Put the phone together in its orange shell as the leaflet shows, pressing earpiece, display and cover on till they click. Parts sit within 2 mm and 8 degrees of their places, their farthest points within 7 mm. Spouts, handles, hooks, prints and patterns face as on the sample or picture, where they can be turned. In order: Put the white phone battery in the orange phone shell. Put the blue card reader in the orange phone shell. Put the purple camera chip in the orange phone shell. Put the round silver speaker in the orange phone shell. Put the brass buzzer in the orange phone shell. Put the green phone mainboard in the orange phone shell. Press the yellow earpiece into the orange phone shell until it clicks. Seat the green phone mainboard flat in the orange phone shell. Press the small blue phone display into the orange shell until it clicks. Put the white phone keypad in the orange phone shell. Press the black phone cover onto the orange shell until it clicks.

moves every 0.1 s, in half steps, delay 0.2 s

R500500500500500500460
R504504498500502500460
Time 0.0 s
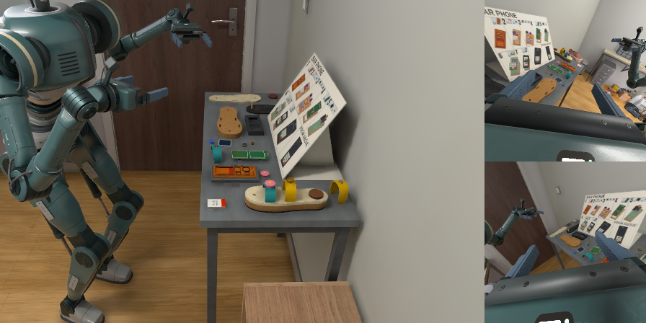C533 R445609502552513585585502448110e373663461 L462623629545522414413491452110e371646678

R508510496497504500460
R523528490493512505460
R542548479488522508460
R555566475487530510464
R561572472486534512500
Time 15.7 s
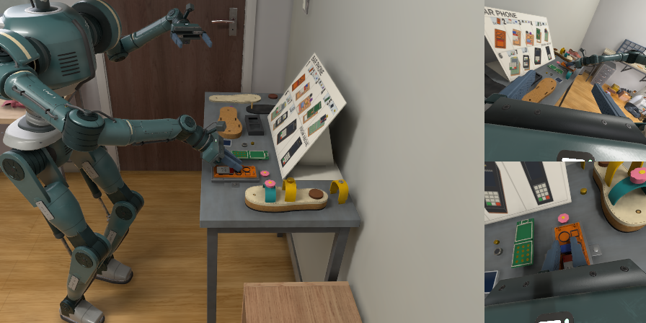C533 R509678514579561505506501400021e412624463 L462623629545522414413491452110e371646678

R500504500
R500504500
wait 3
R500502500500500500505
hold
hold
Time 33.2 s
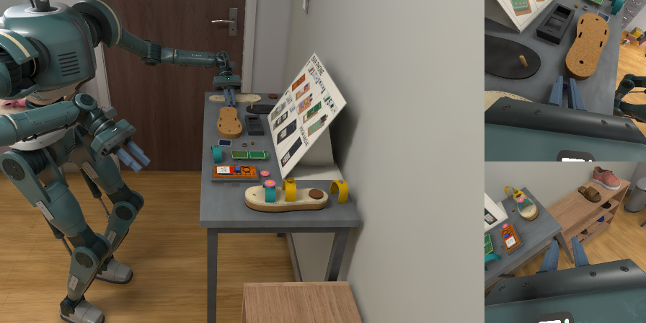C533 R445652469575557467458501409026e361610427 L497685632522562424404499472011e410646670

L502436481500494500500
L506444454500486500500
L511460425500478500500
L513482406500470500500
L517492398500466500500
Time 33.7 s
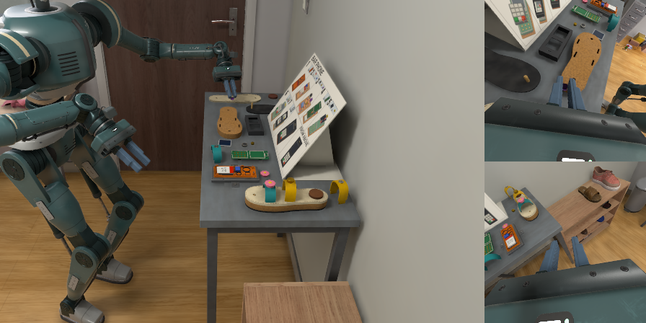C533 R445652469575557466458501409026e361610427 L498673626527562426406500465011e409643672

L516500396500466500500e506526477
L518500394498466499500e517532465
L516500396498468499500e523536455
L516498396500466500500e529542441
L515500397500466500500e532548424
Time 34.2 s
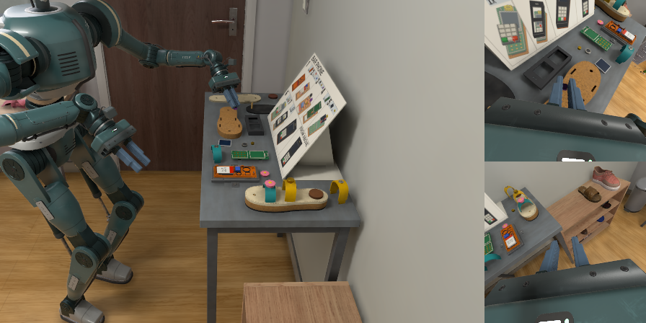C533 R445652469575557466458501409026e361610427 L502671596549562439422500437011e411650665

L516502396500466500500
L517500398500466500500
L517498401500466500500
L513500419500472500500
L510500436500478500500
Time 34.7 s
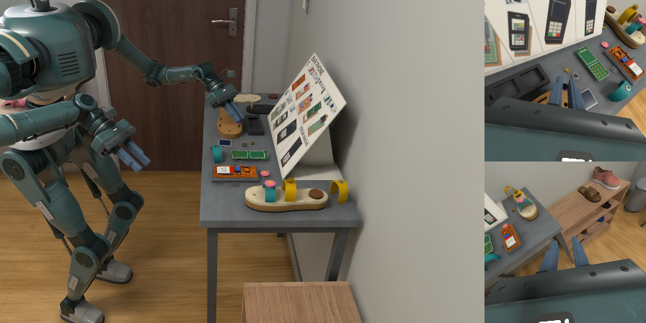C533 R445652469575557466458501409026e361610427 L506670569565562456444500417011e419662641

L508498448500482500500e531488461
L508496445500484500500e567442505
L508498448501482498500e593404525
L510502452500480500500e592394509
L508502451499482502500e575408480
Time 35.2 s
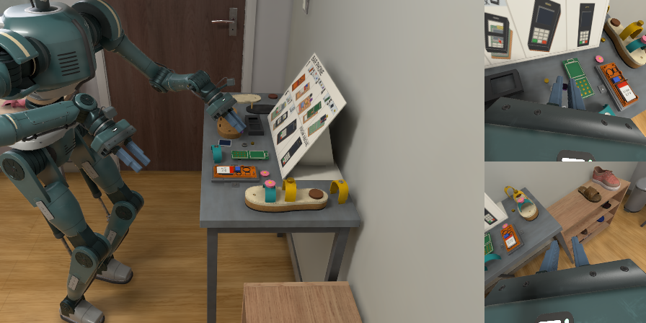C533 R445652469575557466458501409026e361610427 L509670553572562468459501409011e433654634

L509502443499480502500e560426450
L511502422499476502500e551438410
L513498403500470500500e539448373
L512498395502468501500e519458354
L511500399502468501500e502454346
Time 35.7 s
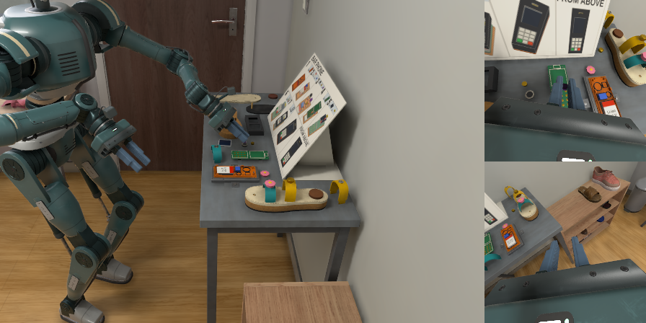C533 R445652469575557466458501409026e361610427 L512670537576562481476500403011e446637623

L510502406499470502500e487448349
L509502415500472500500e467450354
L504510437500480500500e462466383
L502514458499488502500e464482420
L501516483499494502500e478492460
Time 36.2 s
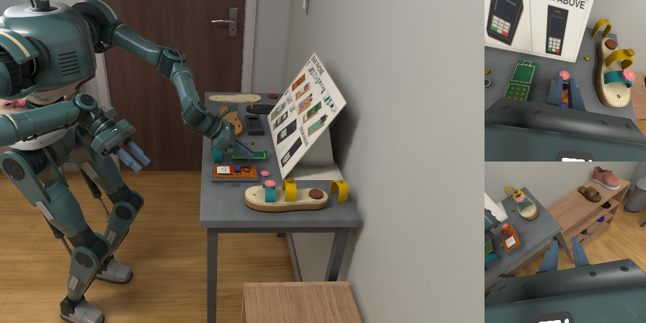C533 R445652469575557466458501409026e361610427 L515670513579561503503501400011e446624585

L499510494e491494485
hold
hold
hold
hold
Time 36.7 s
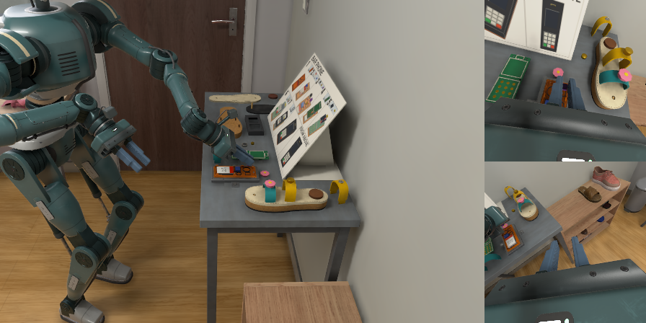C533 R445652469575557467458501409026e361610427 L515672510578562506507501400011e441621573

hold
L497508498500502500500
L495518496498502499500
L497528498e495502493
L498530499e493498487
L501524498e492500488
L498518499e493504492
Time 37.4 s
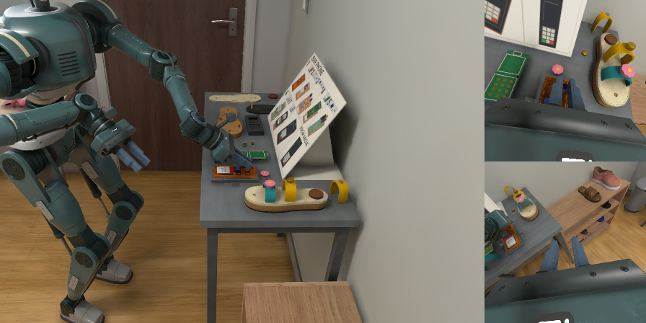C533 R445652469575557467458501409026e361610427 L514676509579562505506500400011e441622573

L500512500
L500508500
L500506500
hold
hold
